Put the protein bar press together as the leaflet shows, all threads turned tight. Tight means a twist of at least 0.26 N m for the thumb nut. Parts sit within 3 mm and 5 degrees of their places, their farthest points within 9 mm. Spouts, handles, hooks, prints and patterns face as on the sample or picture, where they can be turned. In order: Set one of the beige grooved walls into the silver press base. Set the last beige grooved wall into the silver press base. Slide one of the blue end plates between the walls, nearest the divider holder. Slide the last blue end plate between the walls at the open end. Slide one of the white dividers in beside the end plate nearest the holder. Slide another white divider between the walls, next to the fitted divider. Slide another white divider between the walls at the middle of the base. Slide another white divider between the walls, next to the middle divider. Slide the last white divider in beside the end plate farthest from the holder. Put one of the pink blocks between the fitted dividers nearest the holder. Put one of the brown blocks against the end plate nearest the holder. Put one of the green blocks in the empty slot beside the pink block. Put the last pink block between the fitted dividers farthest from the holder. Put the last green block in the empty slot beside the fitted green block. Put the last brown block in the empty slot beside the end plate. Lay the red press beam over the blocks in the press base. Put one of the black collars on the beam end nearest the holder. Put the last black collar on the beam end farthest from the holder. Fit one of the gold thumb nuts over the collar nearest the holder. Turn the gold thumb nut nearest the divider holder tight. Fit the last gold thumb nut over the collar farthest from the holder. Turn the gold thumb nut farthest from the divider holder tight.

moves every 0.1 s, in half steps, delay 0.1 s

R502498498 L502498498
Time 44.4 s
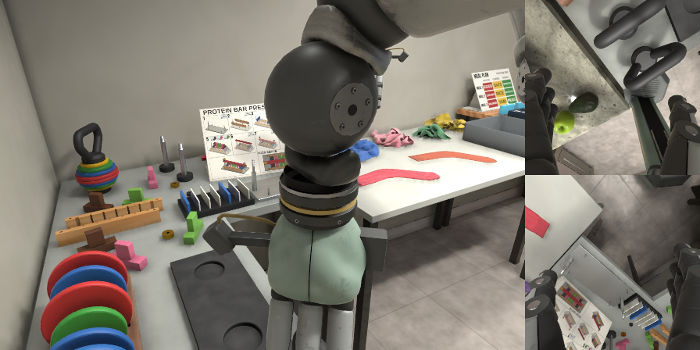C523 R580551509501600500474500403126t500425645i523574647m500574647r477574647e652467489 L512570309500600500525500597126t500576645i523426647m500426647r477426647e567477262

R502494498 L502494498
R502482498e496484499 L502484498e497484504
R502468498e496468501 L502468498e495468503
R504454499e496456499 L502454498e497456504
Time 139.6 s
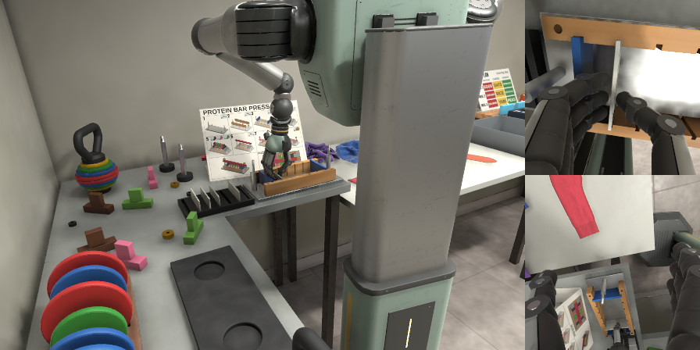C523 R610571563500600500528500404126t500425645i523574647m500574647r477574647e670473529 L510620535489599496590512542008t500514644i523488647m500488647r477487646e465503513

hold
Lm500499500
Lt500501500
hold
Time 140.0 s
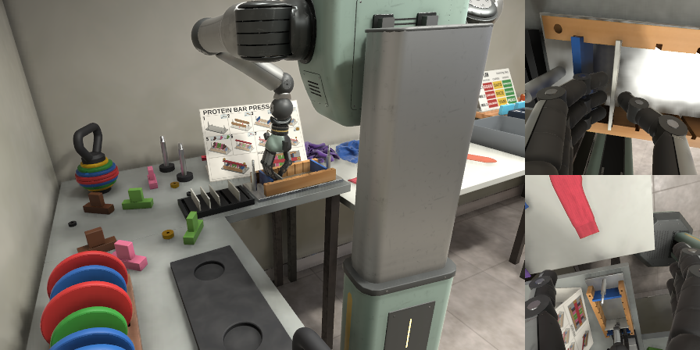C523 R610571563500600500528500404126t500425645i523574647m500574647r477574647e670473529 L510620535489599496590512542012t500516644i523486647m500486647r477486646e465503513

Lr500499500
hold
L499496496
L499488496
L496474497
L489454494
L479434489
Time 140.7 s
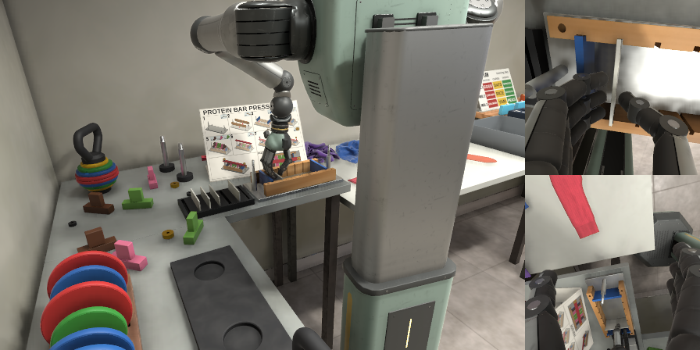C523 R610571563500600500528500404126t500425645i523574647m500574647r477574647e670473529 L509617535489599496590512542013t500516644i523486647m500486647r477485646e464501513

L464422481500500498500e458440472
L451420475501500496500
L438428469501500496500
L424442467501500496500
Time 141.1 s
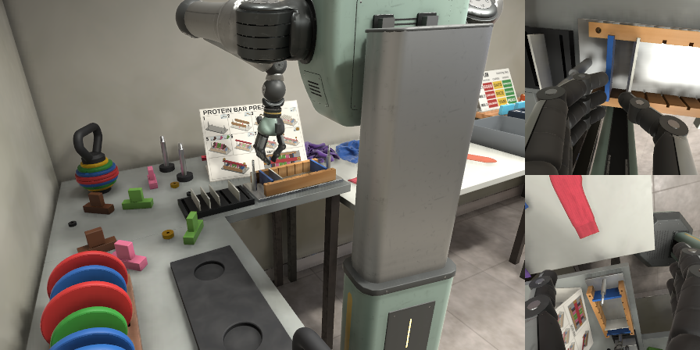C523 R610571563500600500528500404126t500425645i523574647m500574647r477574647e670473529 L503602532490599497590510542013t500516644i523486647m500486647r477485646e454490506

L414472465
L410498465500502498500
L416528466500502498500
L424548469500500498500e446546442
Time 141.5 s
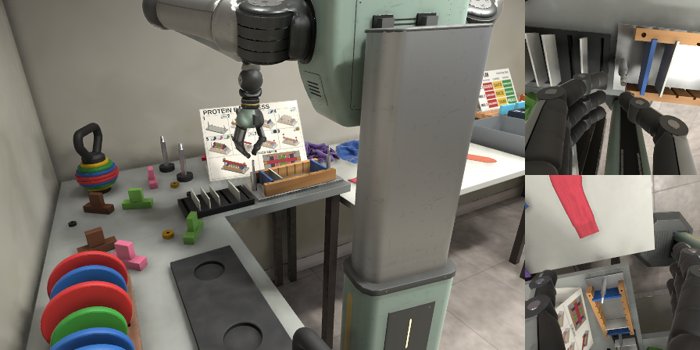C523 R609571563500600500528500404126t500425645i523574647m500574647r477574647e670473529 L485595525492600497591508541013t500516644i523486647m500486647r477485646e438485491

L441560475500500498500e460554456
L460562482500500498500e476552472
L479550491e490544488
L494530497e496532497
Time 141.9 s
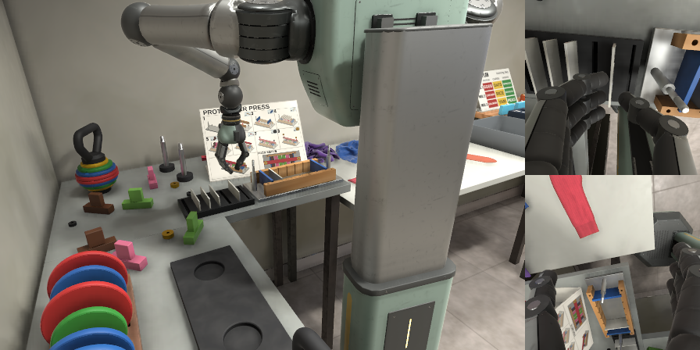C523 R609571563500600500528500404126t500425645i523574647m500574647r477574647e670473529 L472607519494600497591506541013t500516644i523486647m500486647r477485646e429495480

L500512498502500500500
L502502498
hold
hold
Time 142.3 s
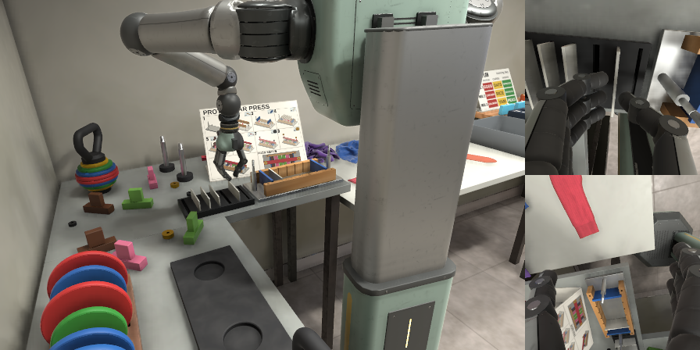C523 R609571563500600500528500404126t500425645i523574647m500574647r477574647e670473529 L471612519495600498591506541013t500516644i523486647m500486647r477485646e428500479

hold
hold
L502498498
hold
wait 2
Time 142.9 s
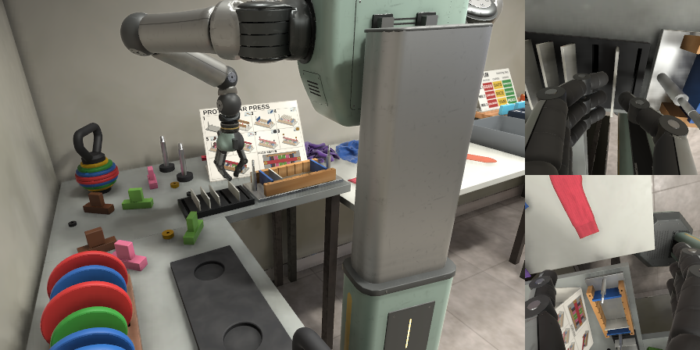C523 R609571563500600500528500404126t500425645i523574647m500574647r477574647e670473529 L471611519495600498591506541013t500516644i523486647m500486647r477485646e429499479

L500512498
L500524498500500498500
L500532498
L500534498
L500532498
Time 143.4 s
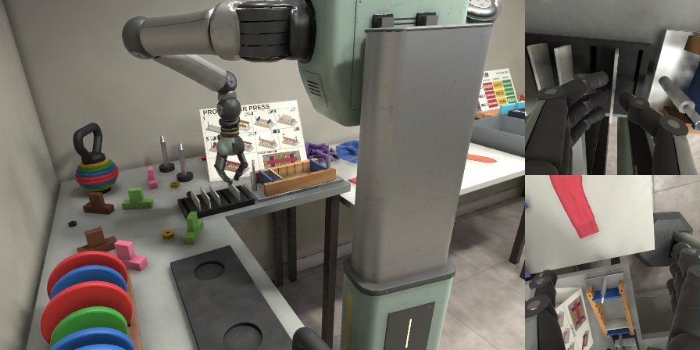C523 R609571563500600500528500404126t500425645i523574647m500574647r477574647e670473529 L471616519495600498591505541013t500516644i523486647m500486647r477485646e429502480

L498524498
L500512498
hold
hold
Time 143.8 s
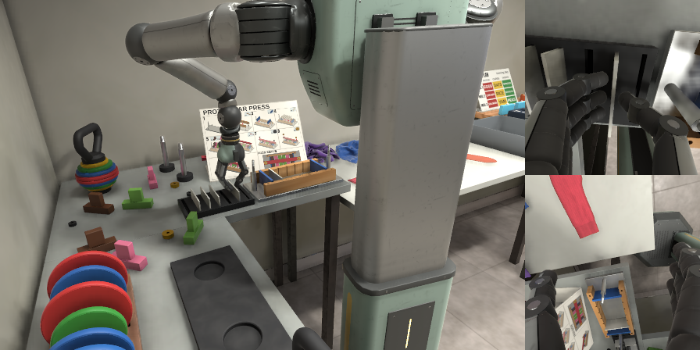C523 R609571563500600500528500404126t500425645i523574647m500574647r477574647e670473529 L471622519495600498591505541013t500516644i523486647m500486647r477485646e430505481

Lt500499500i500502500m500502500r500501500
Lt500496500i500505500m500505500r500504500
hold
Lt500496500i500505500m500505500r500504500
Lt500496500i500505500m500505500r500504500
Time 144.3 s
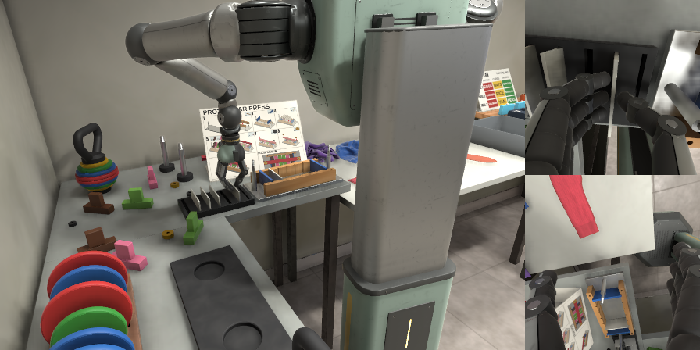C523 R609571563500600500528500404126t500425645i523574647m500574647r477574647e670473529 L471622519495600498591505541007t500514644i523489647m500489647r477488646e430505481

Lt500496500i500505500m500505500r500504500
Lt500501500i500502500m500505500r500504500
Li500500499m500500499r500505500
L500500498t500493497i500505498m500504498r500502499
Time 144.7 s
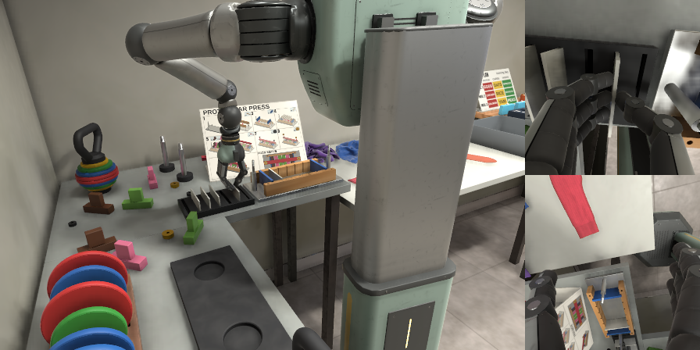C523 R609571563500600500528500404126t500425645i523574647m500574647r477574647e670473529 L471621519495600498591505541001t500512645i523493647m500493647r477492647e430505481

Lt500480490i500511495m500509495r500507496
Lt500470483i500517492m500515493r500512493
Lt500470481i500518491m500517492r500515492
hold
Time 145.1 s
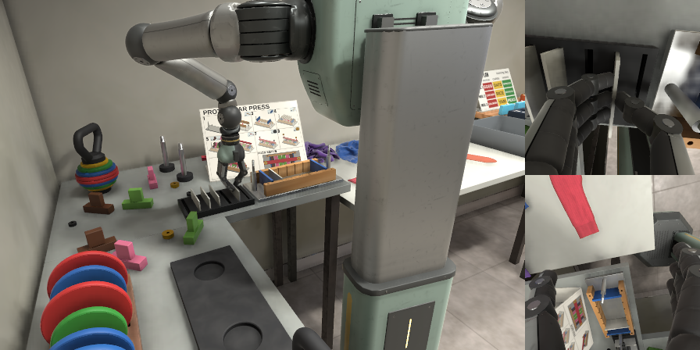C523 R609571563500600500528500404126t500425645i523574647m500574647r477574647e670473529 L471622519495600498591505541000t500510644i523494646m500494646r477493646e430505481

hold
L502486498
L502470498t500472482
L506446501
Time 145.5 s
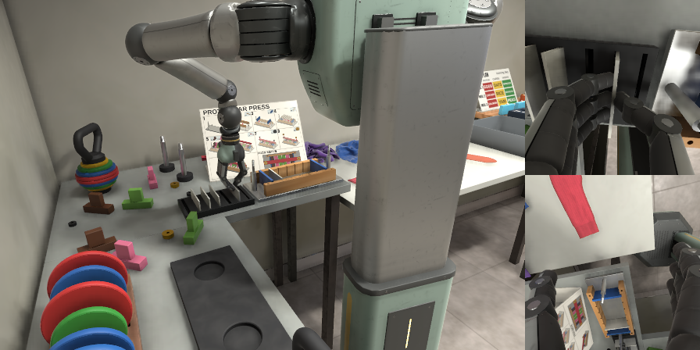C523 R609571563500600500528500404126t500425645i523574647m500574647r477574647e670473529 L471621519495600498591505541000t500509644i523494646m500494646r477493646e430505481

L514424504500500502500
L525410508497500504500
L539404512497500504500e524448530
L548408517497500506500e534440541
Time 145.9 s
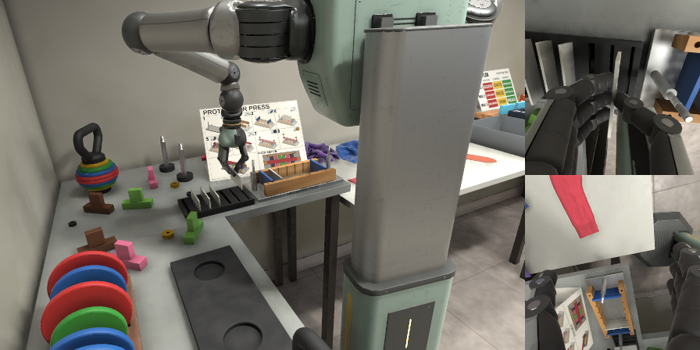C523 R609571562500600500528500404126t500425645i523574647m500574647r477574647e670473529 L474606520494600498591506541000t500509644i523494646m500494646r477493646e430497481

L557418522e551430552
L572438531497500504500e569440567
L583464538497500504500e584448575
L591494543497500504500e599476583
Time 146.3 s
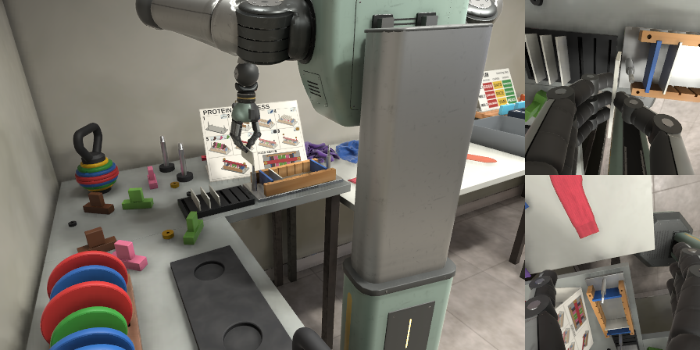C523 R609571563500600500528500404126t500425645i523574647m500574647r477574647e670473529 L486589526491600496591510541000t500509644i523494646m500494646r477493646e439484491

L588520545497500504500e598508579
L585542543497500504500
L575554541499500504500
L560560533500500502500
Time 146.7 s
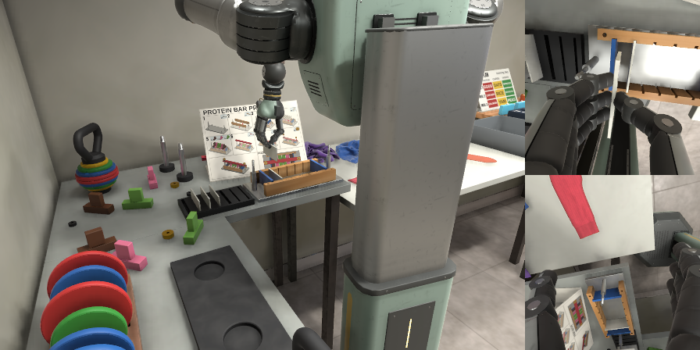C523 R610571563500600500528500404126t500425645i523574647m500574647r477574647e670473529 L506592536487599494590514541000t500509644i523494646m500494646r477493646e460483508

L545560523500500502500i500519490
L525548512
L506532501
L498516498
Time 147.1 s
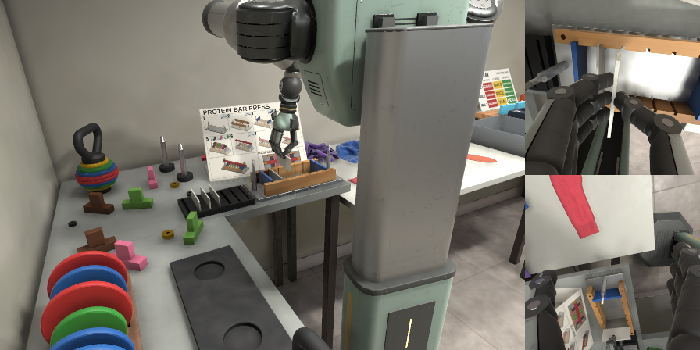C523 R610571563500600500528500404126t500425645i523574647m500574647r477574647e670473529 L516604542485599493590516541000t500509644i523494646m500494646r477493646e473493516

L497504495
hold
hold
hold
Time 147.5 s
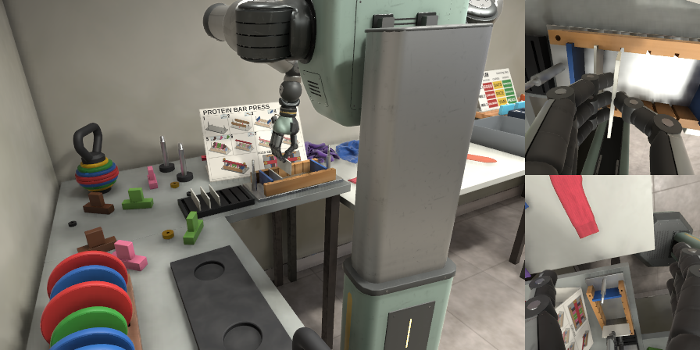C523 R609571563500600500528500404126t500425645i523574647m500574647r477574647e670473529 L516607542485599493590516541000t500509644i523494646m500494646r477493646e473494517

hold
hold
hold
L497498495
hold
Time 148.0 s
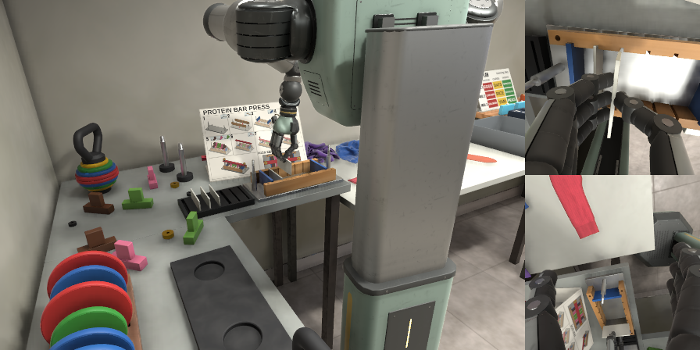C523 R610571563500600500528500404126t500425645i523574647m500574647r477574647e670473529 L516607542486599493590516541000t500509644i523494646m500494646r477493646e473494517

hold
hold
L498502500502498498500
L498504500505498497500
L496506499505498497500
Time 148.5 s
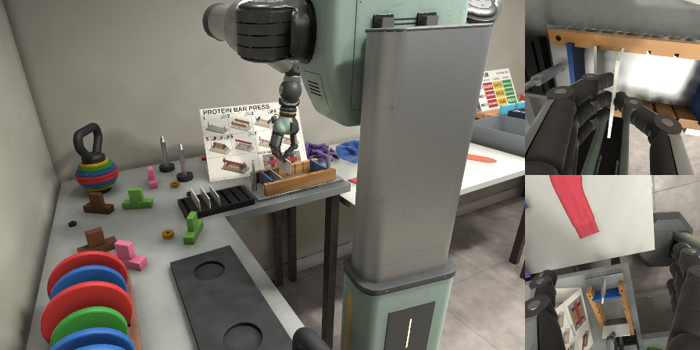C523 R610571563500600500528500404126t500425645i523574647m500574647r477574647e670473529 L516607542486599494590515541000t500509644i523494646m500494646r477493646e473494516

L496506499503500496500
L498508500503500496500
L500508498
L499508496t500473483
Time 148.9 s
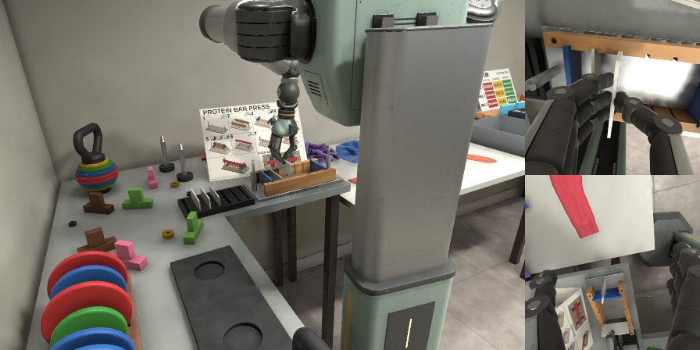C523 R609571563500600500528500404126t500425645i523574647m500574647r477574647e670473529 L516609543489599496590512542000t500509644i523494646m500494646r477493646e471495516

L498508498
L498504498
hold
hold
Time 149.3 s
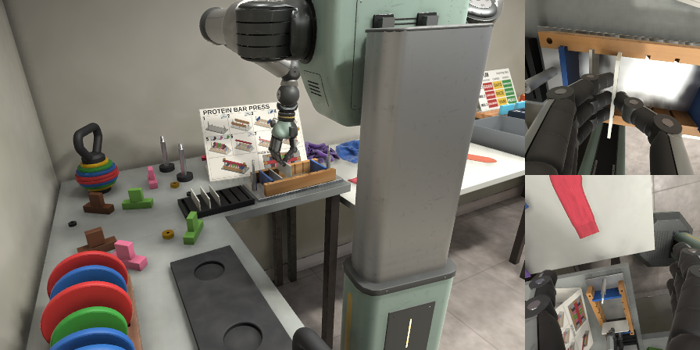C523 R610571563500600500528500404126t500425645i523574647m500574647r477574647e670473529 L516610543489599496590512542000t500509644i523494646m500494646r477493646e471497516

L498510498
L498522498500500502500
L498532498
L500536498502500502500
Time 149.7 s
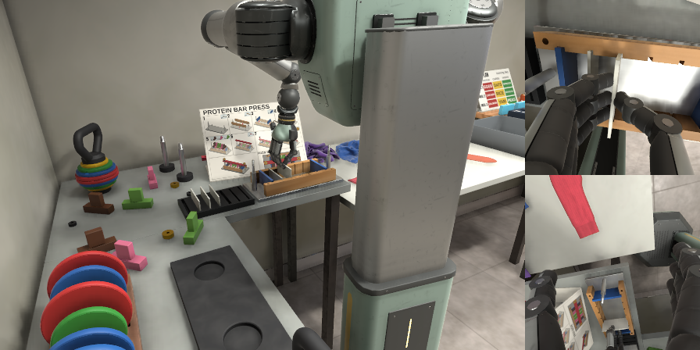C523 R610571563500600500528500404126t500425645i523574647m500574647r477574647e670473529 L516614543488599496590513542000t500509644i523494646m500494646r477493646e471498516

L498530498
L498520498
L498508498i500520489
L498502498t500479489i500515493m500513494r500512495
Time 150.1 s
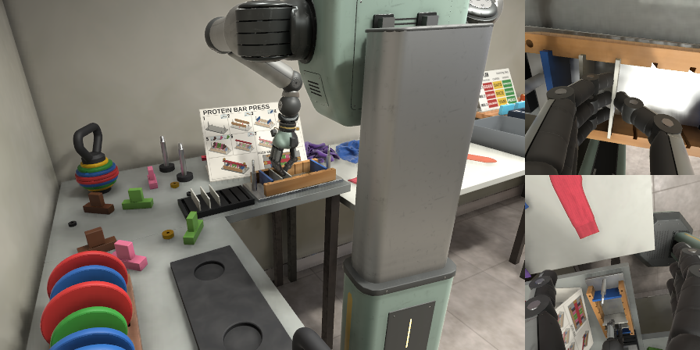C523 R610571563500600500528500404126t500425645i523574647m500574647r477574647e670473529 L516620543487599496590513543000t500509644i523494646m500494646r477493646e473503517

Lt500493497i500505498m500505498r500504498
Lt500501500i500499500m500499500r500499500
hold
Li500499500m500499500
Lt500501500r500499500
Lt500503500i500497500m500497500r500497500
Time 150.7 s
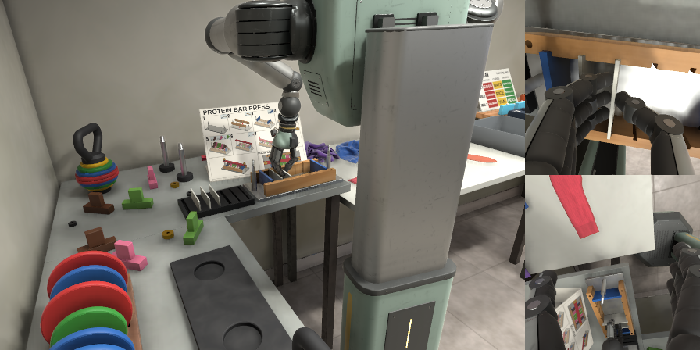C523 R610571563500600500528500404126t500425645i523574647m500574647r477574647e670473529 L516620543487599497590513543002t500511644i523492647m500492647r477491646e473503517

Lt500504500i500496500m500496500r500496500
Lt500504500
Li500496500m500496500
Lr500498501
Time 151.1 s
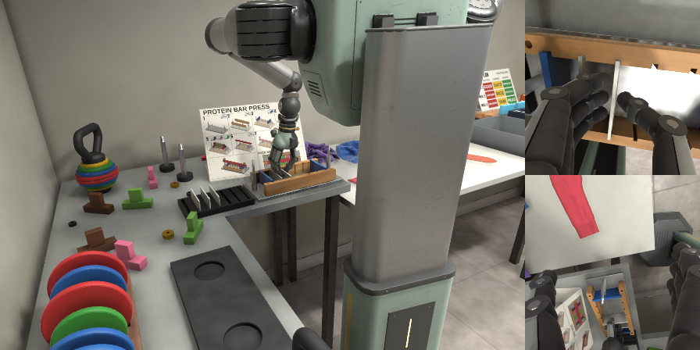C523 R610571563500600500528500404126t500425645i523574647m500574647r477574647e670473529 L516620543487599497590513543009t500515644i523488647m500488647r477488646e473503517

Lt500500501
Lt500500501
Li500499500r500499500
hold
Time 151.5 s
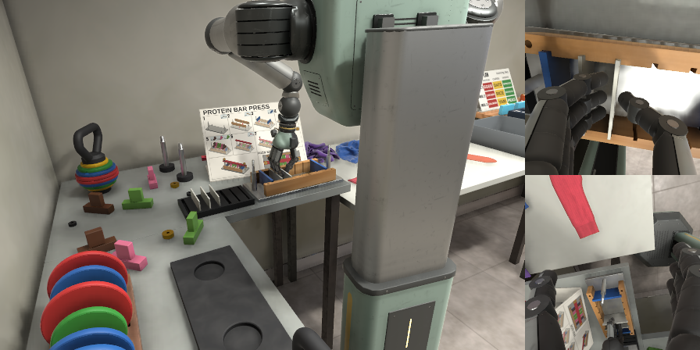C523 R610571563500600500528500404126t500425645i523574647m500574647r477574647e670473529 L516620543487599497590513542012t500516645i523486647m500486647r477486647e473503517

hold
L498486498
L495470495
L479448489500500498500
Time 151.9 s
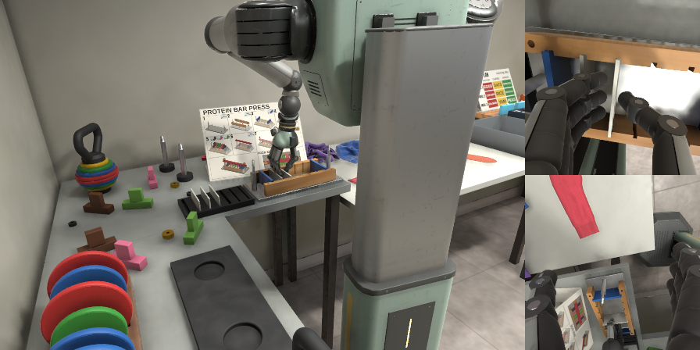C523 R610571563500600500528500404126t500425645i523574647m500574647r477574647e670473529 L516618543487599497590513542012t500516645i523486647m500486647r477486647e473502517

L462432480e454446479
L441424471501500496500
L427428463
L417440460500500498500
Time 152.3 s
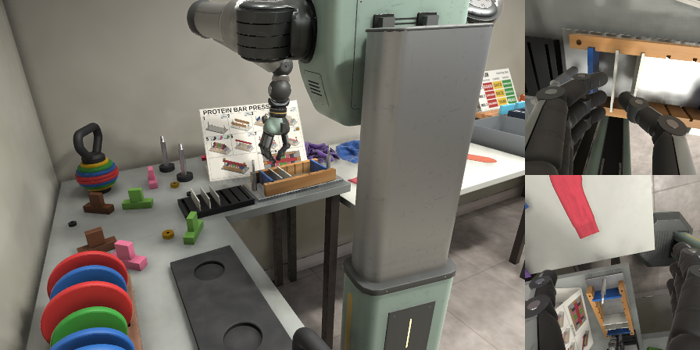C523 R610571563500600500528500404126t500425645i523574647m500574647r477574647e670473529 L506604538489599497590511542012t500516645i523486647m500486647r477486647e463492512

L411450459500500498500
L406468454499500496500
L404488450
L402508448500502498500
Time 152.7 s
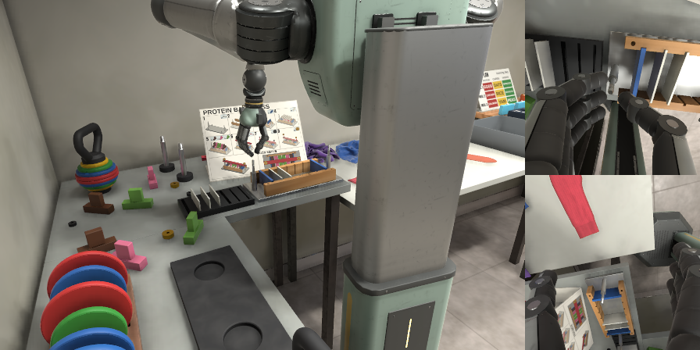C523 R610571563500600500528500404126t500425645i523574647m500574647r477574647e670473529 L487595529492600497590509543012t500516645i523486647m500486647r477486647e444484497

L406522450500502498500e429528417
L408534450500500498500e434542414
L412540451500500498500e440550411
L419546456e455552421
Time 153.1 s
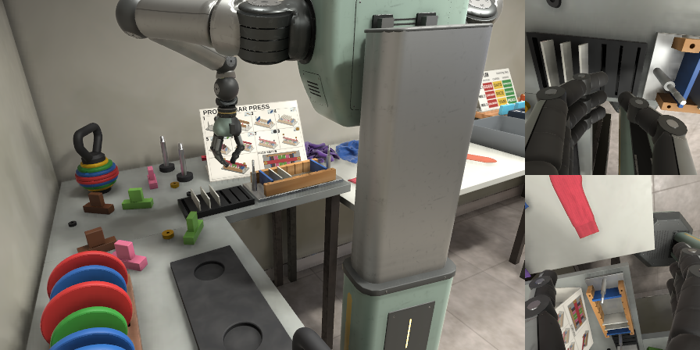C523 R609571563500600500528500404126t500425645i523574647m500574647r477574647e670473529 L467600518494600497591507542012t500516645i523486647m500486647r477486647e428489478

L434550464500500498500e470548439
L464542481e486534470
L487530492e497522495
L500516498
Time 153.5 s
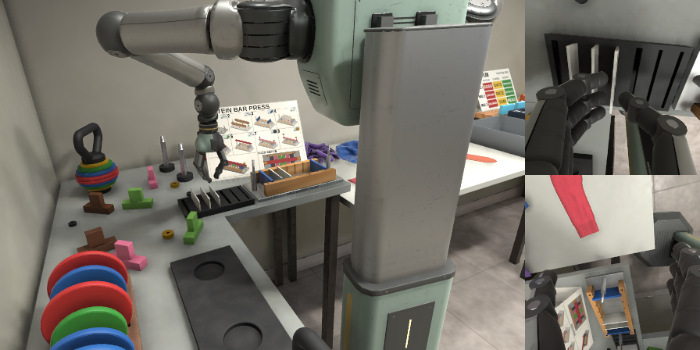C523 R609571562500600500528500404126t500425645i523574647m500574647r477574647e670472529 L455610512495600497591505542012t500516645i523486647m500486647r477486647e421499464

hold
L502498498
hold
hold
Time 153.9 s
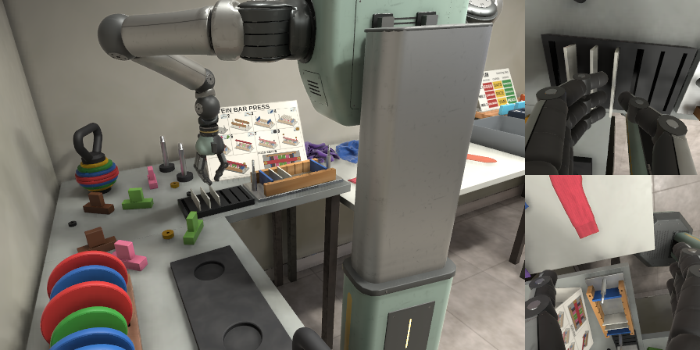C523 R609571563500600500528500404126t500425645i523574647m500574647r477574647e670473530 L456612512495600497591506542012t500516645i523486647m500486647r477486647e421501464

hold
L502500498
hold
hold
L502498498
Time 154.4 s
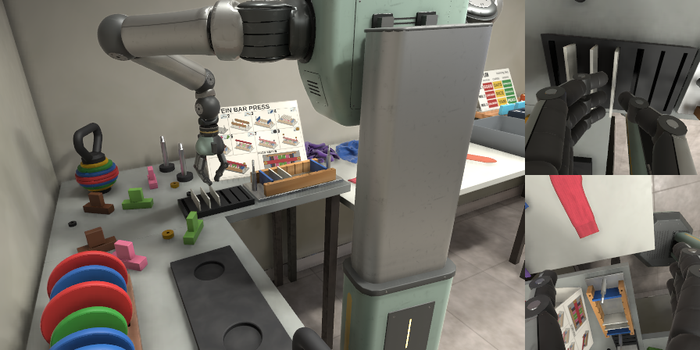C523 R609571563500600500528500404126t500425645i523574647m500574647r477574647e670473530 L456612512495600497591506542012t500516645i523486647m500486647r477486647e421501464

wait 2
L502512498500500502500
L502526498
L502534498500502502500
L502534498500502502500
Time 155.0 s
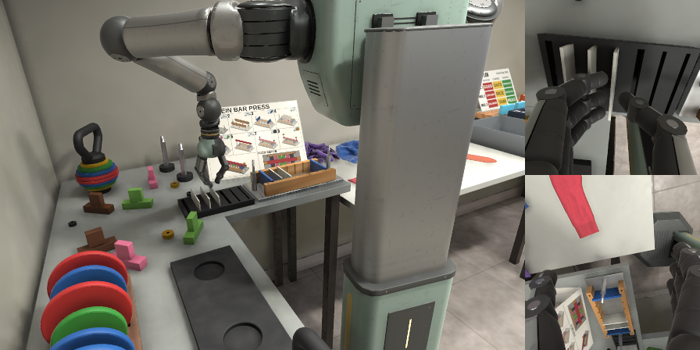C523 R609571562500600500528500404126t500425645i523574647m500574647r477574647e670473529 L456615512494600497591507542012t500516645i523486647m500486647r477486647e422502466

L502532498
L502526498
L501514496
hold
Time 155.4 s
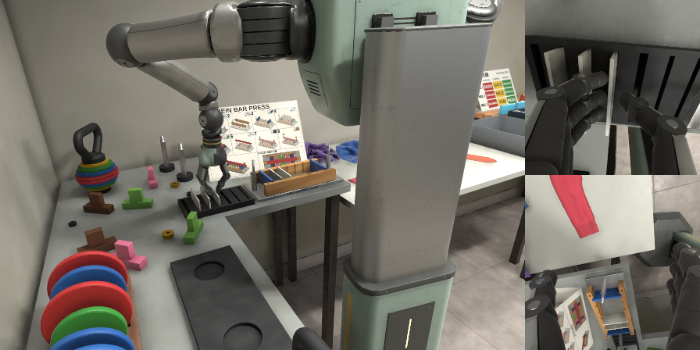C523 R609571563500600500528500404126t500425645i523574647m500574647r477574647e670473529 L456622512493600497591508541012t500516645i523486647m500486647r477486647e423505468

hold
Lt500498500i500502500m500502500r500502500
Lt500495500i500506500m500505500r500506500
Lt500495500m500505500
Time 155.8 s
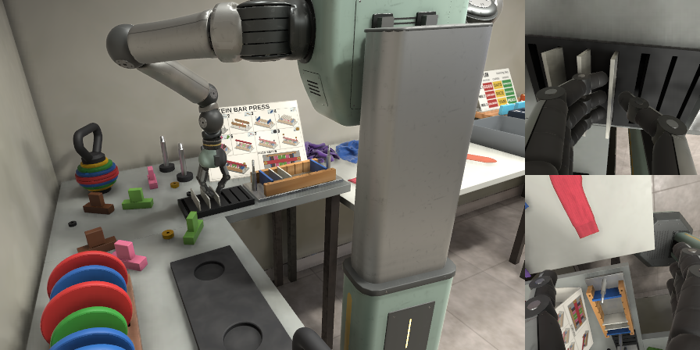C523 R609571563500600500528500404126t500425645i523574647m500574647r477574647e670473529 L456622512493600497591507541012t500515645i523486647m500486647r477486647e423506468

Lt500495500i500506500m500506500r500506500
Lt500495500i500506500m500506500r500506500
Lt500499499i500501499m500501499r500501499
Lt500488494i500506497m500506497r500506497
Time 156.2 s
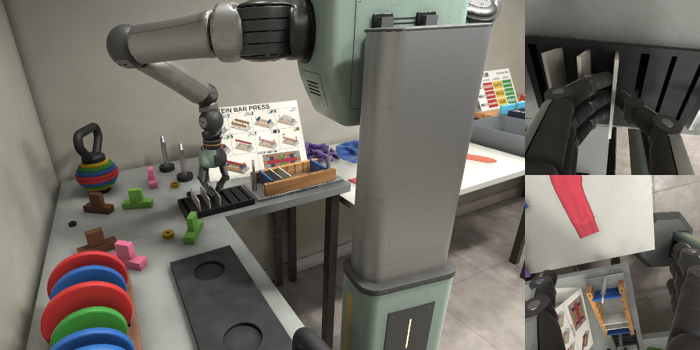C523 R609571563500600500528500404126t500425645i523574647m500574647r477574647e670473529 L456622512493600497591507541001t500511646i523492647m500492647r477492647e423506468

Lt500476486i500512494m500511494r500512494
Lt500469480i500517492m500516492r500517492
Lt500471481
Li500517491m500516492r500517491
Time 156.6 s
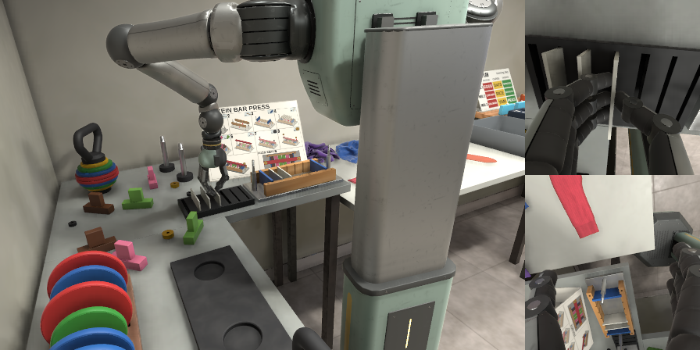C523 R609571563500600500528500404126t500425645i523574647m500574647r477574647e670473529 L456622512493600497591507541000t500509644i523493646m500493646r477493646e423506468

hold
hold
L502486498
L504472501
L513452506
